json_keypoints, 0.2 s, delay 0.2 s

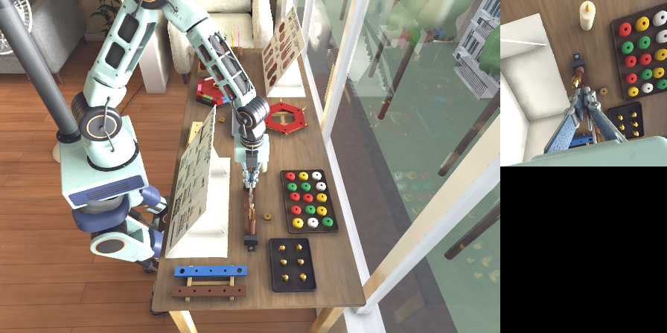R 401 -193 135, 0 0 -100, 93 -37 0, 4. Base. Camera 140 -758 921, 27 60 -75, 92 -39 2
{"arm": {"points": [400.2, -193.3, 254.7, 389.2, -188.8, 134.6, 412.0, -197.8, 134.7]}, "base": [0.0, 0.0, 0.000]}

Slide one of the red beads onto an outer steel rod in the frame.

{"arm": {"points": [400.1, -193.4, 254.7, 377.3, -184.0, 134.6, 423.8, -202.5, 134.7]}}
